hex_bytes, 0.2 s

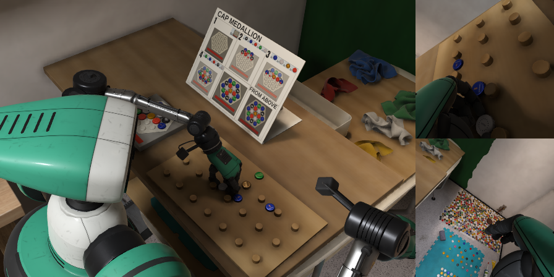R 297 688 410, 0 100 0, 82 0 57, 96, tips 15 -12 123, 21 106 124, 4 106 125, -13 107 122, -28 104 102. L 49 1048 858, -2 100 1, -81 -2 59, 13, tips 16 -26 107, 18 -64 108, 7 -44 73, -10 -40 65, -22 -39 58. Base. Camera 1914, 0 70 71, 100 0 0

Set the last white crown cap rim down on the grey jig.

8008008008008008000008008008008008008008008008008008008008008008007FA8007DF800800800FFF8037ED7FA8088157FA8007FF7EB8008007ED8077F97EE800800800
